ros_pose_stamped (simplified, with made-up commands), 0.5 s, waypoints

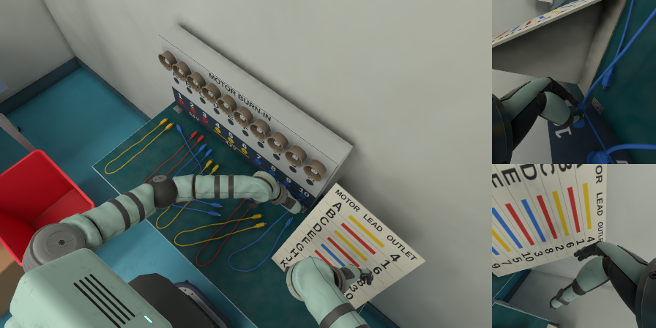R 460 -298 284, -10 -56 -82, 98 -18 0, 81, tips 13 -10 103, 18 89 104, 3 90 105. L 637 -48 69, 57 1 -82, 0 100 1, 2, tips 12 -29 104, 14 -48 105, 6 -38 53. Base. Camera 225 -132 1075, 36 27 -89, 66 -75 4
right_pose: {position: {x: 0.4598, y: -0.2980, z: 0.2843}, orientation: {x: 0.734, y: 0.610, z: -0.230, w: 0.192}}
right_gripper: {position: 0.0806}
right_thumb: {thumb_x: 0.0126, thumb_y: -0.0104, thumb_z: 0.1033}
right_index: {index_x: 0.0178, index_y: 0.0890, index_z: 0.1043}
right_middle: {middle_x: 0.0034, middle_y: 0.0896, middle_z: 0.1053}
left_pose: {position: {x: 0.6371, y: -0.0475, z: 0.0694}, orientation: {x: 0.000, y: 0.954, z: 0.003, w: 0.300}}
left_gripper: {position: 0.0016}
left_thumb: {thumb_x: 0.0122, thumb_y: -0.0285, thumb_z: 0.1036}
left_index: {index_x: 0.0145, index_y: -0.0478, index_z: 0.1049}
left_middle: {middle_x: 0.0055, middle_y: -0.0376, middle_z: 0.0533}
base: {forward: 0.0000, left: 0.0000, turn_left: 0.000}

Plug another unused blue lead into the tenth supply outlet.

right_pose: {position: {x: 0.4594, y: -0.2982, z: 0.2844}, orientation: {x: 0.734, y: 0.610, z: -0.230, w: 0.193}}
right_thumb: {thumb_x: 0.0126, thumb_y: -0.0103, thumb_z: 0.1033}
left_pose: {position: {x: 0.6414, y: -0.0464, z: 0.0674}, orientation: {x: -0.008, y: 0.954, z: 0.007, w: 0.300}}
left_gripper: {position: 0.0005}
left_thumb: {thumb_x: 0.0163, thumb_y: -0.0479, thumb_z: 0.0955}
left_index: {index_x: 0.0166, index_y: -0.0290, index_z: 0.0960}
left_middle: {middle_x: 0.0055, middle_y: -0.0378, middle_z: 0.0532}
base: {forward: 0.0000, left: -0.0009, turn_left: 0.000}
